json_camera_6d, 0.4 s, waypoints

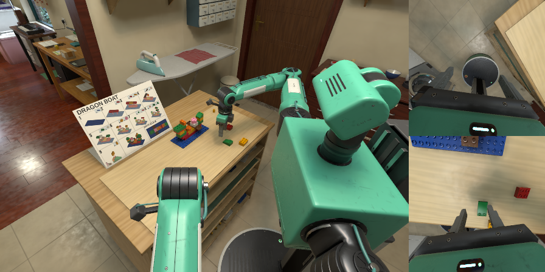R 96 -25 1114, -3 76 65, 40 -59 71, 49. L -48 253 533, -2 76 65, 0 -65 76, 110. Base. Camera 792, 3 -76 -65
{"right": {"position": [0.096, -0.025, 1.114], "rotation": [-0.917, -0.276, 0.287, 0.397, -0.586, 0.706], "gripper": 0.049}, "left": {"position": [-0.048, 0.253, 0.533], "rotation": [-1.000, -0.016, -0.018, -0.004, -0.647, 0.763], "gripper": 0.110}, "base": [0.000, 0.000, 0.000]}

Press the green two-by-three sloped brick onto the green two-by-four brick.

{"right": {"position": [0.132, 0.007, 1.136], "rotation": [-0.781, -0.417, 0.465, 0.624, -0.488, 0.610], "gripper": 0.049}, "left": {"position": [-0.049, 0.254, 0.533], "rotation": [-1.000, -0.016, -0.018, -0.004, -0.647, 0.762], "gripper": 0.110}, "base": [0.000, 0.000, 0.000]}
